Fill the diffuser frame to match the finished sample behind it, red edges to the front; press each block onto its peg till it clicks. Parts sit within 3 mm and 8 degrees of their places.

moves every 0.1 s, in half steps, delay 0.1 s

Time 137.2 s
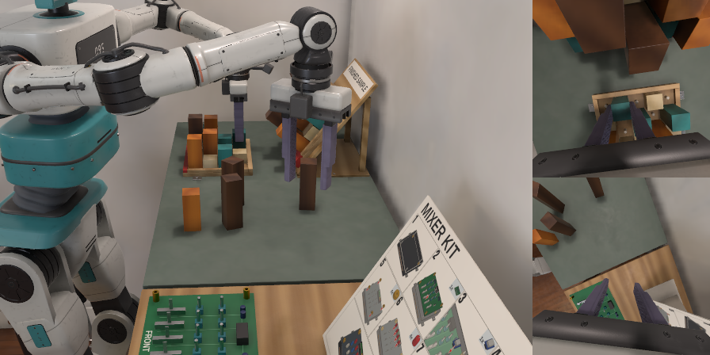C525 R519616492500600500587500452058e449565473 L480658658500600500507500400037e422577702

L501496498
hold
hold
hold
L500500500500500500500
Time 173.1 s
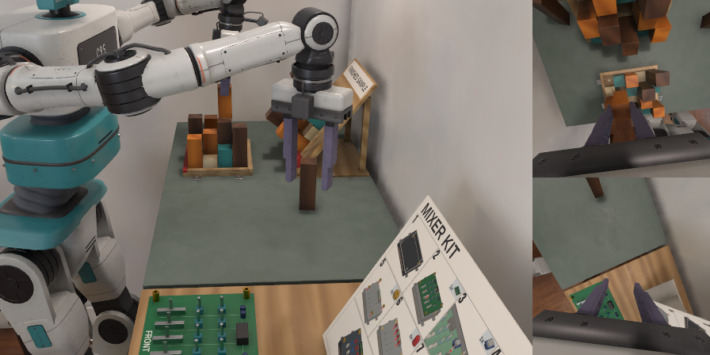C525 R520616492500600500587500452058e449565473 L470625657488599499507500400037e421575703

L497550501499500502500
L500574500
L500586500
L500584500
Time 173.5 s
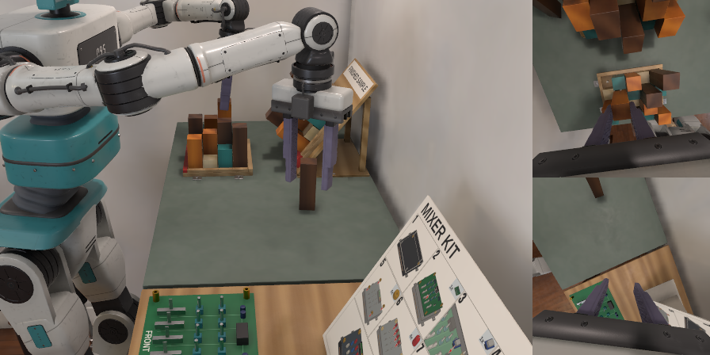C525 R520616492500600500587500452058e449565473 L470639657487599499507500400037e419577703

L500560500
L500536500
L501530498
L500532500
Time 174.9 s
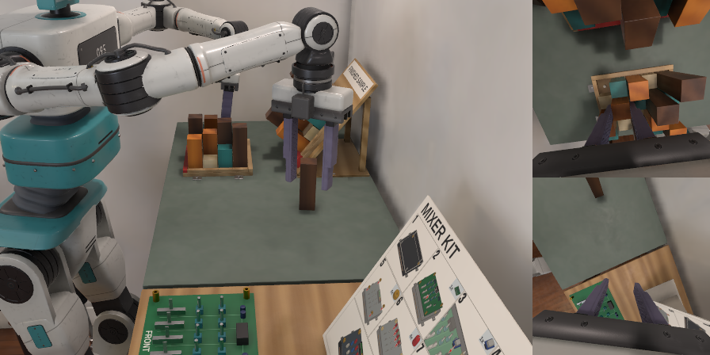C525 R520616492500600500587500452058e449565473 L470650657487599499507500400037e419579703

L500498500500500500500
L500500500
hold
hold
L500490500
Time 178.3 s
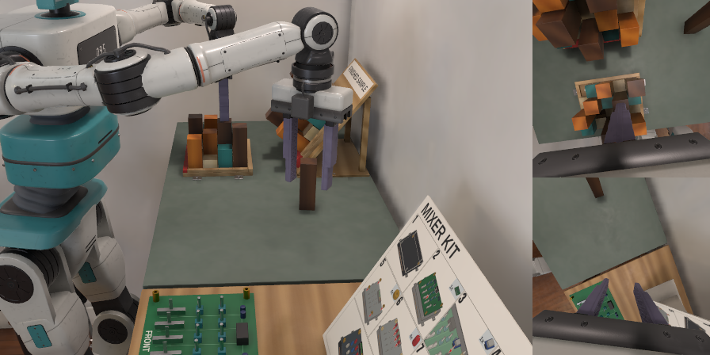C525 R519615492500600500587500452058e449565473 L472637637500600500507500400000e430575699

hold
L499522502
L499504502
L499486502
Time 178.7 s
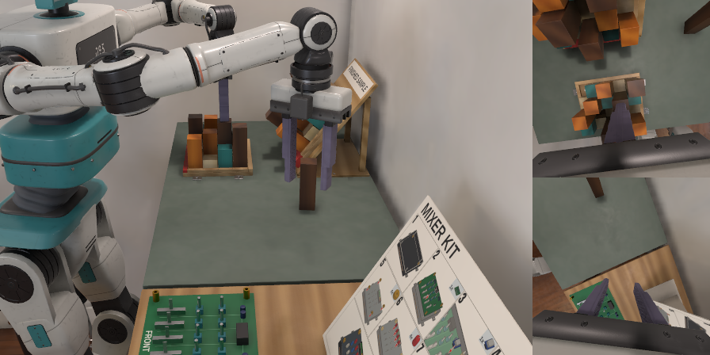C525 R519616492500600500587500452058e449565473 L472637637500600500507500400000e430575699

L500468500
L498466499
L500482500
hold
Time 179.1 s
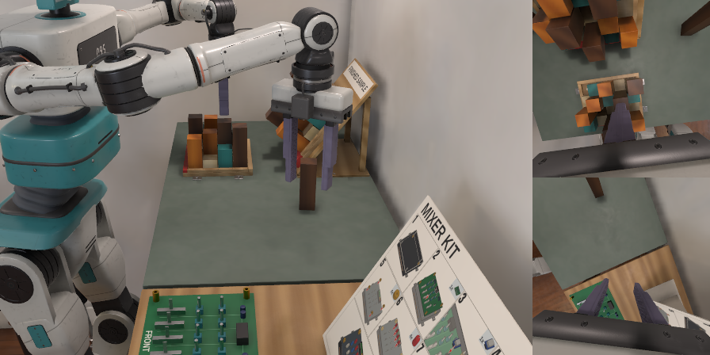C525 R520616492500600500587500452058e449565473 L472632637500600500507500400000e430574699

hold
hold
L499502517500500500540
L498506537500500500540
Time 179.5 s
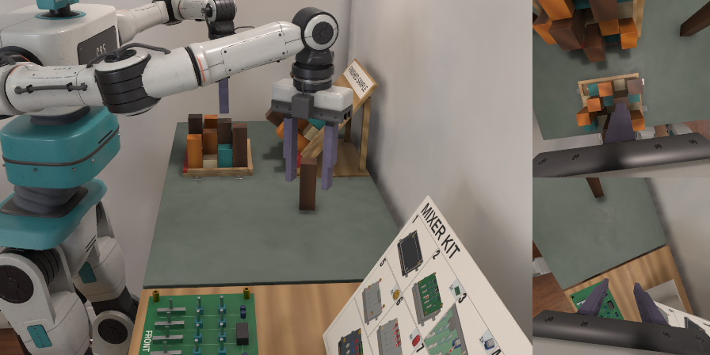C525 R520616492500600500587500452058e449565473 L472632638500600500507500400000e429574699

L496510556500500500540
L496514564500500500538
L497522563
L498530552
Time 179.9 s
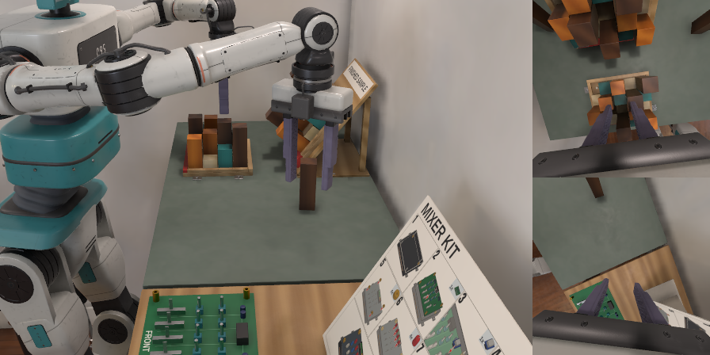C525 R520616492500600500587500452058e449565473 L471634650500600500507500400048e417577704

L498530537
L498524523
L499512511
hold
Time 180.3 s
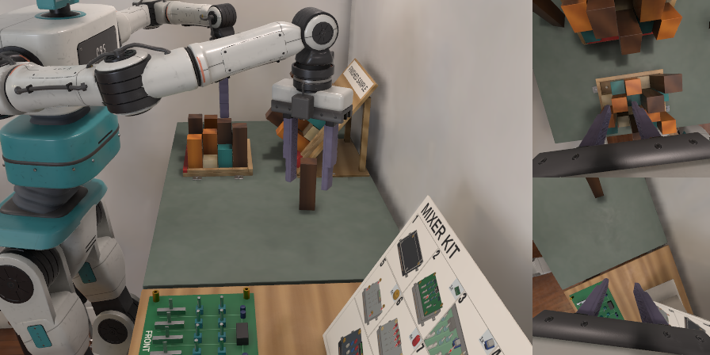C525 R520616492500600500587500452058e449565473 L470640657500600500507500400048e413578705

hold
hold
L500500500500500500460
L500500500500500500460
L500500500500500500460
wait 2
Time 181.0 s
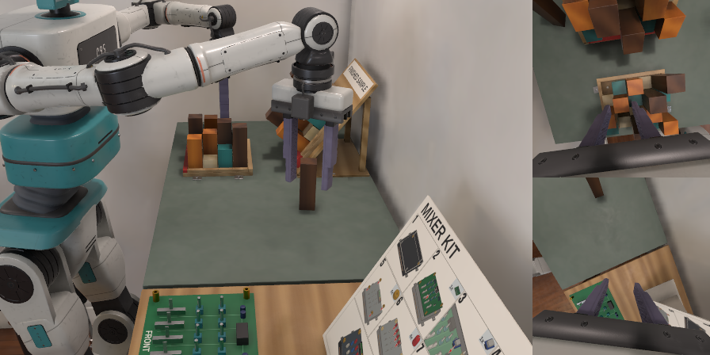C525 R520616492500600500587500452058e449565473 L470640657500600500507500400042e412578705

L500500500500500500469
hold
hold
hold
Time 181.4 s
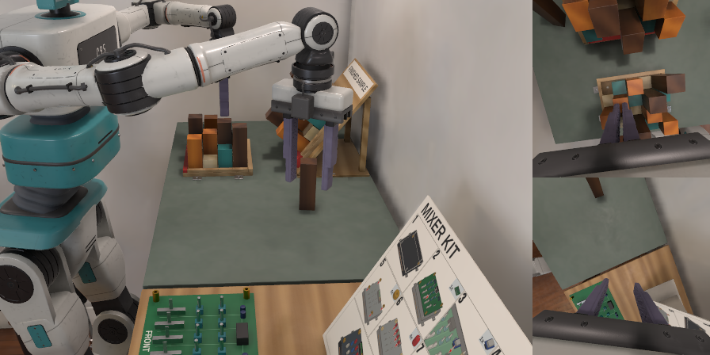C525 R520616492500600500587500452058e449565473 L470640657500600500507500400005e412578705

hold
L500506500
L500516500
L500522500
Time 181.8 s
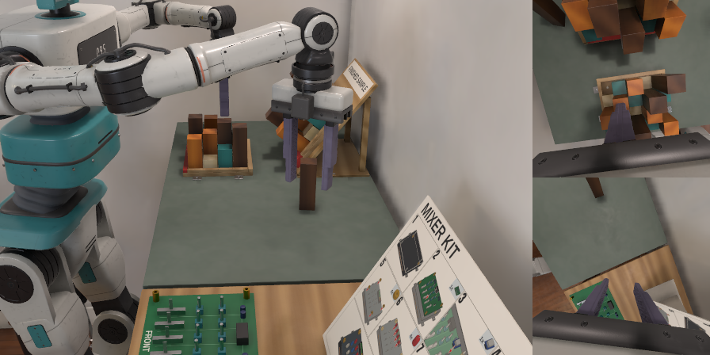C525 R520616492500600500587500452058e449565473 L470642657500600500507500400000e412578705

L500526500
L500526500
L500526500
L500530500
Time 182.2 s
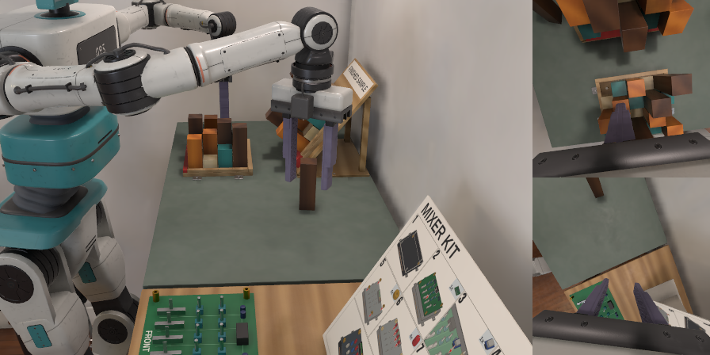C525 R519615492500600500587500452058e449565473 L471645657500600500507500400000e412578705

hold
L500522500
L500504500
L500486500
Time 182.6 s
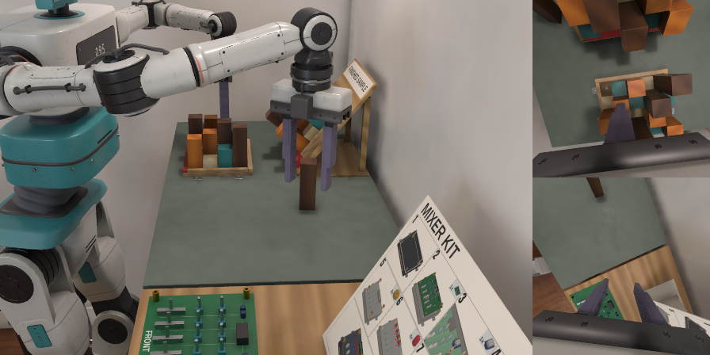C525 R520616492500600500587500451058e449565473 L471645657499600500507500400000e413578705

L500468500
L498466499
L498482499
hold
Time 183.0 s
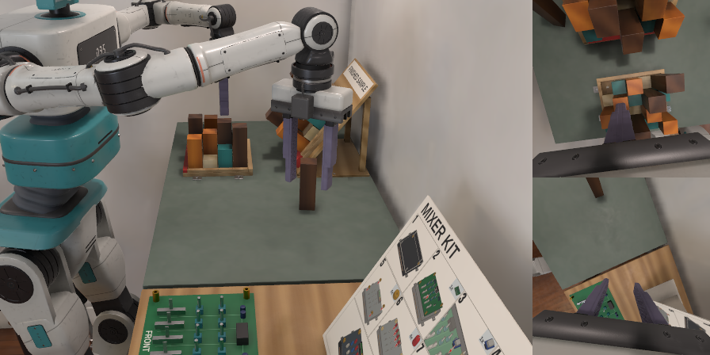C525 R520616492500600500587500452058e449565473 L470639657500600500507500400000e412578705

hold
hold
L517486510499502497540
L537472524501504494540
L554460536502506492540
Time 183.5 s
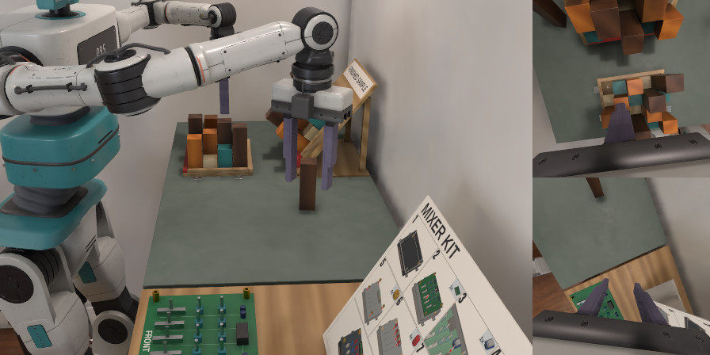C525 R520616492500600500587500452058e449565473 L472638658501600500506500400000e412578705

L564452543501508489540
L573444548501510489540
L577440552502510487540
L579440553500510487540
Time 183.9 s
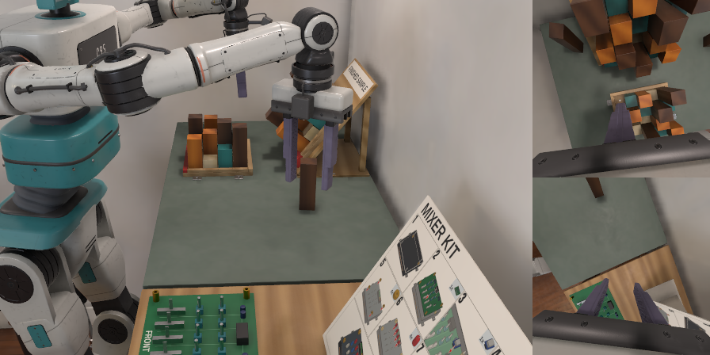C525 R520616492500600500587500452058e449565473 L485628667508600500500500400000e416576704

L577440552500510487540e529482490
L578440550502510487530e531476486
L580442551502510486500e538480485
L583454555501510485500e539488483
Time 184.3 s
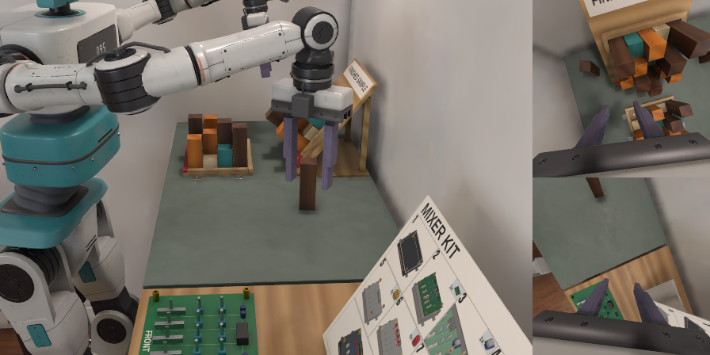C525 R520616492500600500587500451058e449565473 L504613680518598498492500400058e425572701

L583478555500510487500e537488482
L576522549500508487500e526498488
L568562543500508487500
L561584540499508488500
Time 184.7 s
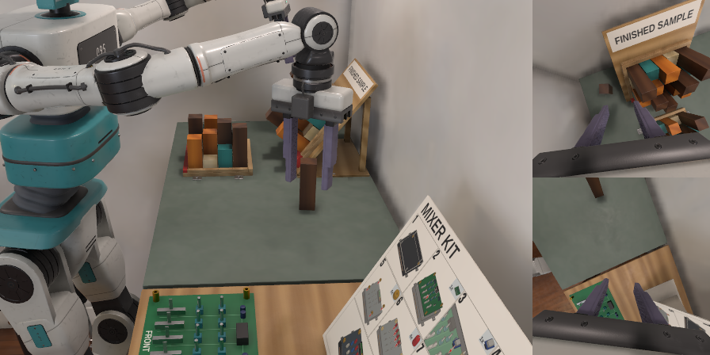C525 R520616492500600500587500452058e449565473 L521612691527596495484499401058e432571698

L557588538500506491500
L551580533500506491500
L543570527500506491500
L532554522499502493500
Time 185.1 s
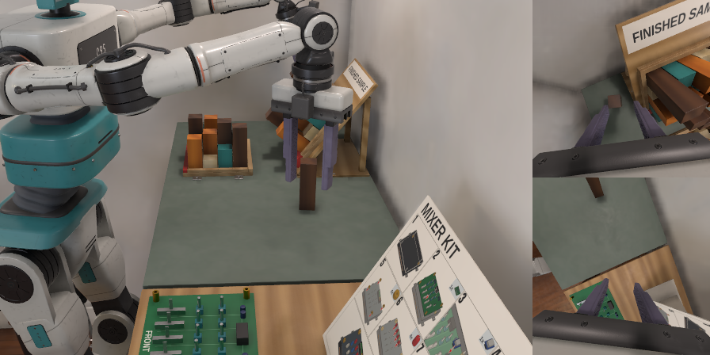C525 R520616492500600500587500452058e449565473 L533629699532594492479499402058e437575695

L522538515501502494500
L512520508
hold
hold
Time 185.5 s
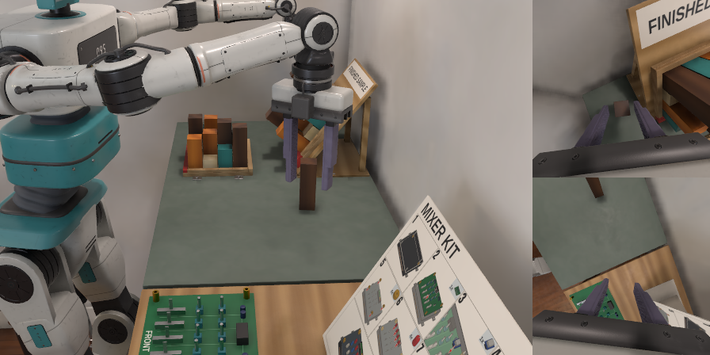C525 R520616492500600500587500452058e449565473 L537636702535593492477500403058e439577694

hold
L500518500
L501536498
L501542498
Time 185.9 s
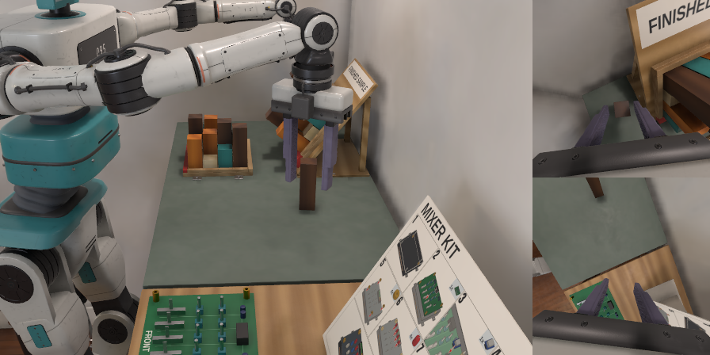C525 R520616492500600500587500452058e449565473 L537639702535593492478500403058e439578694

L500534500
L500520500
hold
hold
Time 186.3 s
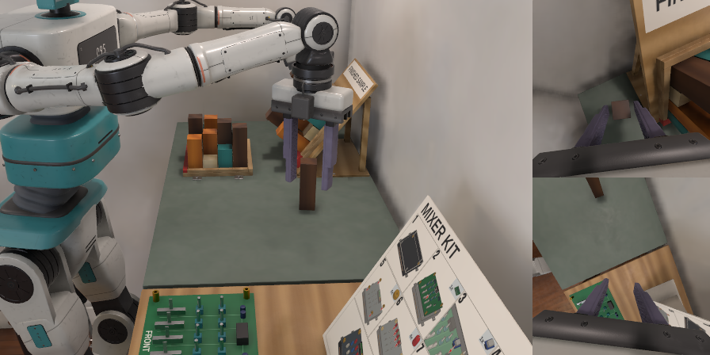C525 R520616492500600500587500452058e449565473 L537645702535593492478500403058e439580694

hold
L500500500500502500460
L500500500500502500460
L500500500500500500460
hold
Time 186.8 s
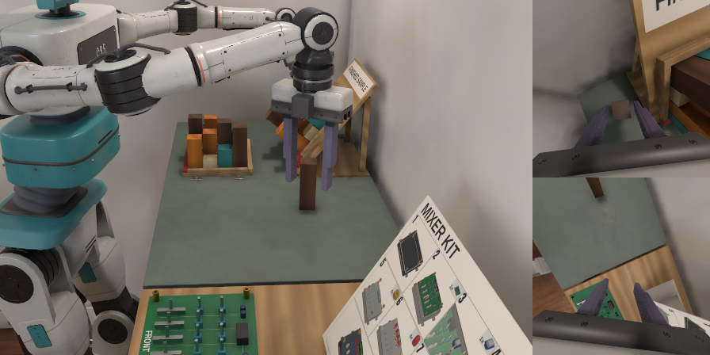C525 R520616492500600500587500452058e449565473 L537645702535593492477500403058e439580694

L498500499500500500462
hold
L496490498500496500500
L489470495500492500500
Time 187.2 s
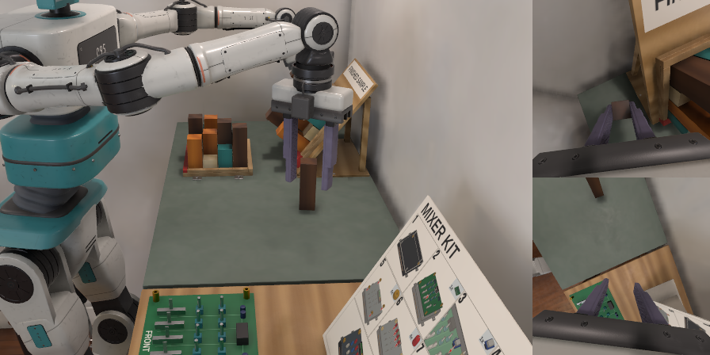C525 R520616492500600500587500452058e449565473 L537645702535593492477500403037e439580694

L479446488500484500500
L467426482498476499500
L457418475498470499500
L451418472499466502500
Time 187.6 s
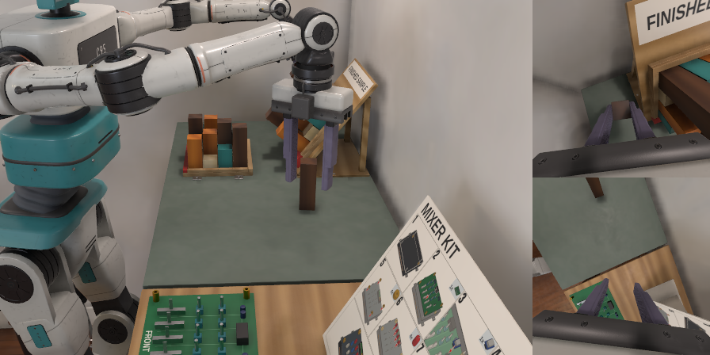C525 R520616492500600500587500452058e449565473 L531632698536593497492500400037e430576699

L449430472499464502500
L449446472499462502500
L449464472499462502500
L449478472499464502500
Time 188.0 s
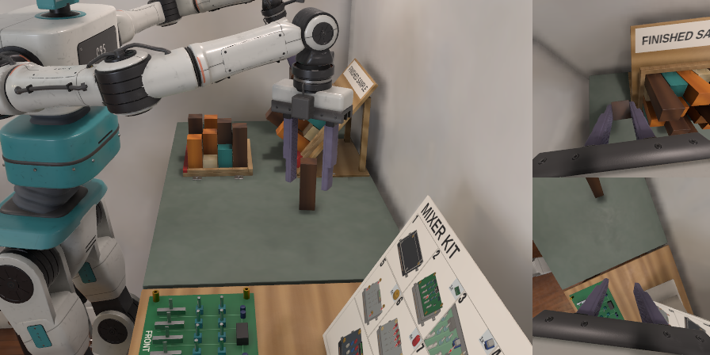C525 R520616492500600500587500452058e449565473 L520618692536593507519500402037e424575701

L447488471497464501500
L448492469498462499500
L447492471500462500500
L447492471499464502500
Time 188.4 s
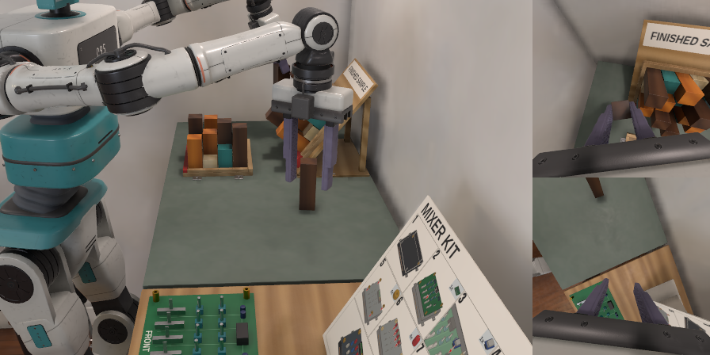C525 R520616492500600500587500452058e449565473 L510616686533593516543500410037e421575702

L447492471499464502500
L447494471499462502500
L448494469499462502500
L448492469499464502500
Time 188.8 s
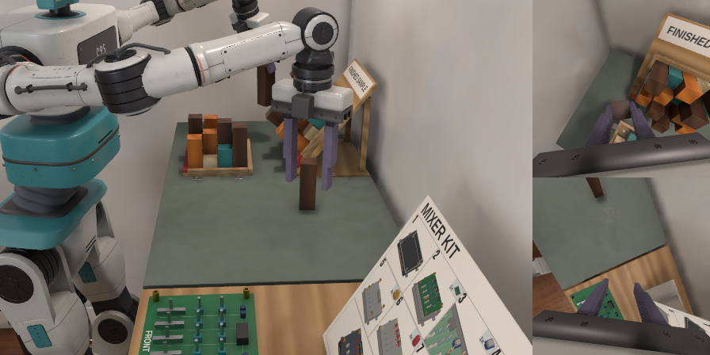C525 R520616492500600500587500452058e449565473 L497614679527593525569500428037e421574702

L447492468499464502500e509490495
L447494468497464501500e512488494
L449494472497464501500e514492493
L455494474499468502500e512482493
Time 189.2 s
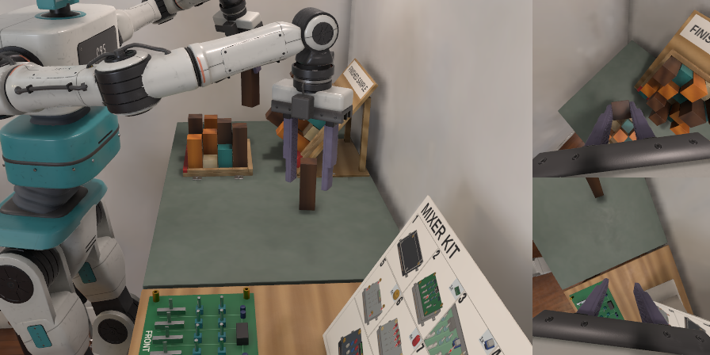C525 R520616492500600500587500452058e449565473 L487612673520593531584500446037e422573702

L457494473499470502500e507470494
L454494471499468502500e503458495
L447494471499466502500e502452490
L446492470499464502500e500452491
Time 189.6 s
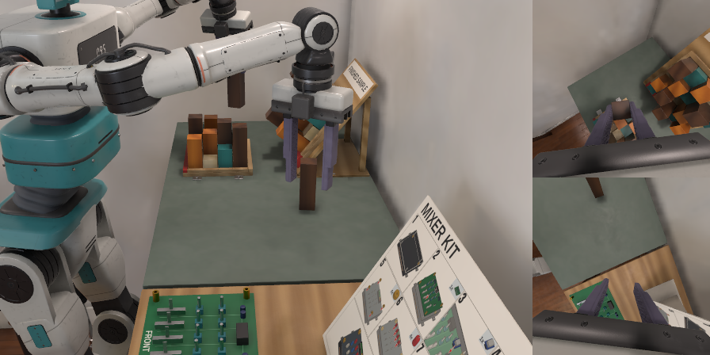C525 R520616492500600500587500452058e449565473 L477611667512593534595500468037e424567701

L446492470500462500500e502458490
L452492471500466500500e505466489
L457494473499470502500e507474490
L467496480499478502500e503480493
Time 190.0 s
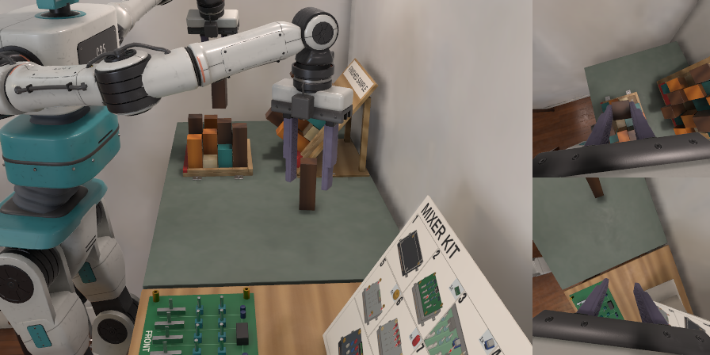C525 R520616492500600500587500452058e449565473 L465609660502593537600500497037e424557698

L477496487499484502500
L488498492
hold
L500500500500500500500
